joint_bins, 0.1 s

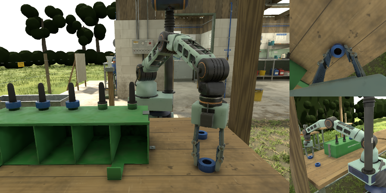R joints -28 59 -8 52 7 69 42, 634 282 26, 0 0 -100, 34 94 0, 49. Torso joints 249. Base. Camera 1193 180 350, -96 -16 -21, -16 99 -1

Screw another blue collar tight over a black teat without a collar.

130 123 130 134 126 126 118 74 128 128 128 128
